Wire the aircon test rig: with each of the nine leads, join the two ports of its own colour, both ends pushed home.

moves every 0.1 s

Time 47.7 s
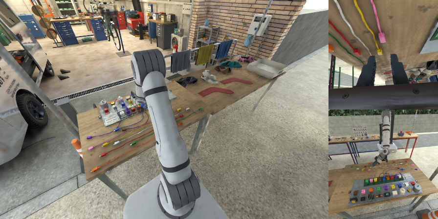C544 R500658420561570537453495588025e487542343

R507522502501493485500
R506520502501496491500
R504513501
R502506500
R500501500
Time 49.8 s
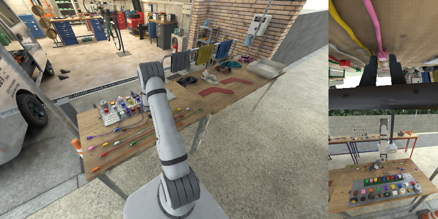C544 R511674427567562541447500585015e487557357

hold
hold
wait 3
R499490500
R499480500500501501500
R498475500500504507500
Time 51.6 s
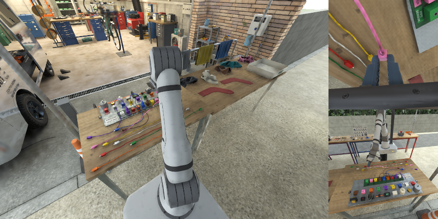C544 R505649433529592525484479597013e501540344

R489484516500509518500
R488486517500509518500
R487488518500510518500
R487490520499510519500
R486492520499510519500
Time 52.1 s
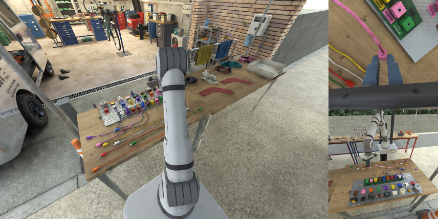C544 R499642442502598522507478597013e505542347

R486495521500509518500
R485499521500509518500
R485505520500510518500
R486510519500510519500
R487514516500510519500
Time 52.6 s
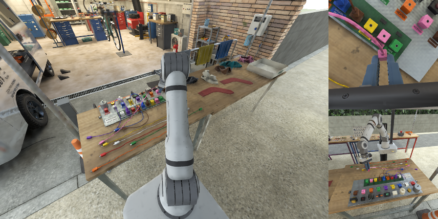C544 R491643452474594523530485594013e509549354

R488516513500509518500
R489519510500509518500
R490520509500509518500
R492521507500508516500
R493522505500507512500
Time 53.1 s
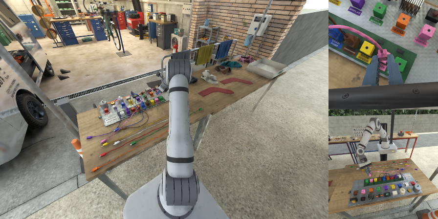C544 R485653458451582529547497588013e513557361

R494520503500504507500
R496517502
R498509501
hold
hold
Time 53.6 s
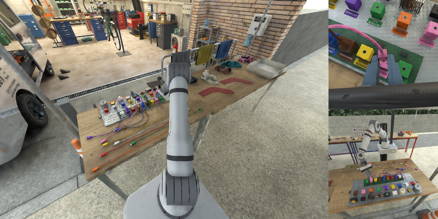C544 R484660459447579531550500587013e513561363

hold
R500500500
R500501500
R501504499
R501507499
R501508499
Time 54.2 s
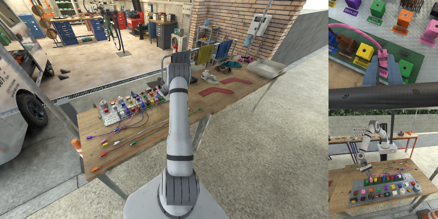C544 R484662459447579531550500587013e514561364

R501507500
R501506500
R500506500
R500509500
R501513499
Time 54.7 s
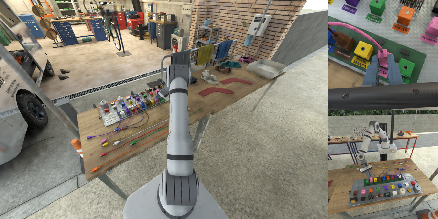C544 R484664459446578531550500587013e514563366

R500517500
R500521500
R500519500
hold
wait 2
R500511499
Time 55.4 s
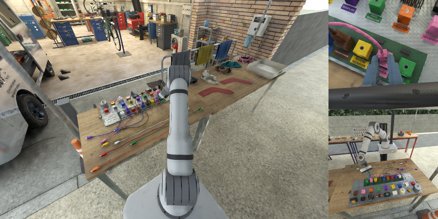C543 R484665460445577532550500587013e514564367

R500506499
R500502499
R500499499
hold
hold
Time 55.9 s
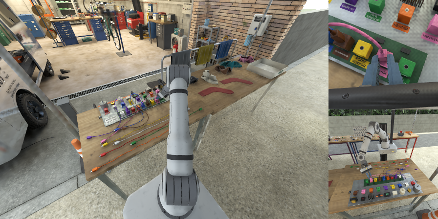C544 R484665459446579531550500587013e514563365

R500499499500500500512
hold
hold
R500499500
R501498500
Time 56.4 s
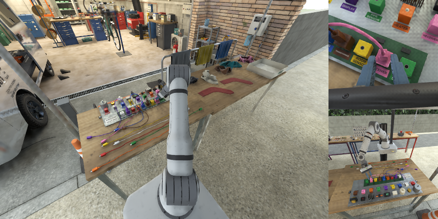C544 R484665459446579531550500586025e514563365

R505492497
R511483494
R515472491
R517466490499499499500
R516467491500496493500
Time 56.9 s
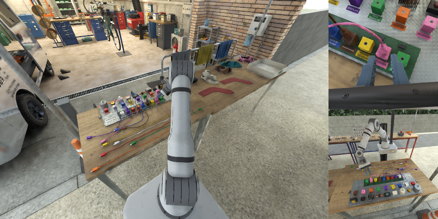C544 R489655456447579531550500587025e516556360

R514472493500493487500
R510475495500491483500
R509476496500491482500
R510476495501491482500
R510477493501491483500
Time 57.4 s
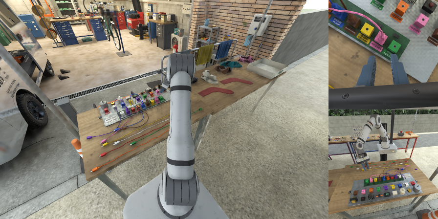C544 R495642453466591525535488593025e513548353

R511479489501490483500
R513483485500490482500
R514487480500491482500
R514492477500491482500
R514498476501491482500
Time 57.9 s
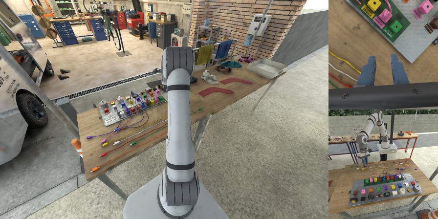C544 R502634444492597522515479597025e510540345

R514501476501490482500
R514504477500490482500
R514506477500491482500
R514510478500491483500
R514512480501491483500
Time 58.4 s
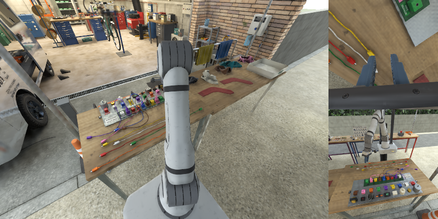C544 R509636433519595524491477597025e506534337

R514516483500491482500
R513518487500491482500
R512520490500490482500
R512521492501490482500
R511523494501491482500
